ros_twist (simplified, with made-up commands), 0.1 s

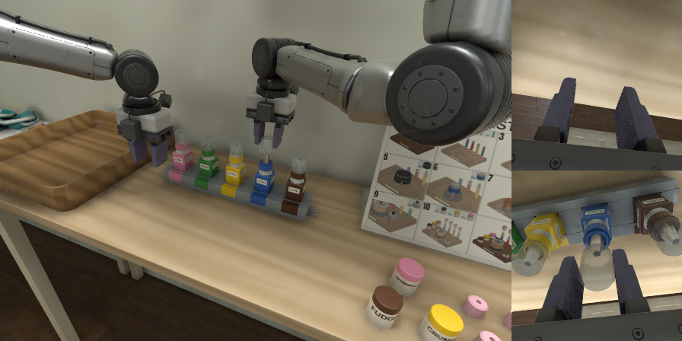R 202 -54 172, 0 0 -100, -4 -100 0, 32. L 69 171 139, 0 0 -100, -1 -100 0, 40. Base. Camera -349 -199 422, 82 25 -51, 33 -94 6

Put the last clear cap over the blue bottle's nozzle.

right_twist: {linear: {x: 0.005, y: 0.000, z: -0.045}, angular: {x: 0.00, y: 0.00, z: 0.00}}
right_gripper: {position: 0.029}
left_twist: {linear: {x: 0.000, y: 0.000, z: 0.000}, angular: {x: 0.00, y: 0.00, z: 0.00}}
left_gripper: {position: 0.040}
cmd_vel: {linear: {x: 0.000, y: 0.000}, angular: {z: 0.00}}
